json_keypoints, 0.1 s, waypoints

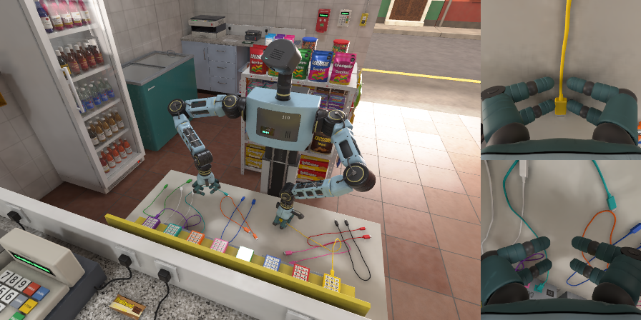R 313 -286 94, 1 0 -100, -59 81 0, 25, tips 19 -21 109, 19 21 109, -19 21 109, -19 -21 109. L 285 112 -9, 0 0 -100, 95 -30 0, 14, tips 19 14 108, 19 -16 108, -19 -15 108, -19 16 108. Base. Camera 1124 198 1013, -75 -28 -61, -35 94 0
{"right": {"points": [311.9, -285.8, 214.3, 325.8, -303.8, 94.3, 299.2, -267.3, 94.2], "thumb": [18.6, -20.5, 109.4], "index": [18.6, 20.9, 109.3], "middle": [-18.6, 20.6, 109.4], "ring": [-18.6, -20.7, 109.5]}, "left": {"points": [284.6, 112.7, 111.5, 301.1, 107.3, -8.5, 268.8, 117.5, -8.6], "thumb": [18.6, 14.4, 108.0], "index": [18.6, -15.8, 107.9], "middle": [-18.6, -15.2, 108.0], "ring": [-18.6, 15.6, 108.0]}, "base": [0.0, 0.0, 0.000]}

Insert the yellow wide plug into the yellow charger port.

{"right": {"points": [312.9, -285.7, 214.4, 326.1, -303.6, 94.4, 299.5, -267.1, 94.5], "thumb": [18.6, -20.6, 109.3], "middle": [-18.6, 20.6, 109.3], "ring": [-18.6, -20.8, 109.4]}, "left": {"points": [283.7, 113.7, 108.4, 296.7, 109.4, -11.5, 270.8, 117.5, -11.6], "thumb": [18.6, 10.4, 109.0], "index": [18.6, -11.8, 108.9], "middle": [-18.6, -16.6, 108.9], "ring": [-18.6, 17.0, 108.9]}, "base": [-0.1, 0.3, 0.000]}
